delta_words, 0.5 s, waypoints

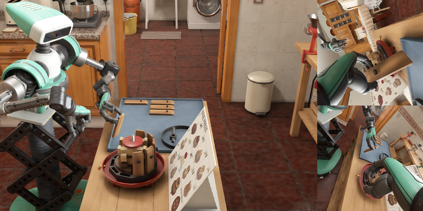R -311 756 1253, 1 100 2, 34 -3 94, 30, tips 15 24 124, 24 69 126, 6 69 126, -10 40 66, -21 39 60. L -188 872 1558, 80 36 -48, 51 1 86, 38, tips 15 -20 124, 24 -72 125, 7 -73 125, -10 -43 56, -22 -42 51. Base. Camera 1030, 0 46 89, 100 0 0

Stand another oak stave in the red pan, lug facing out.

R right 0 open 1t500500500i500500500m500500500l500500500 L left 14 up 27 near 135 tipnear 11 cw 8 tipright 17 close 15t502474493i498511498m499513496r500501500l501501500 B500500500
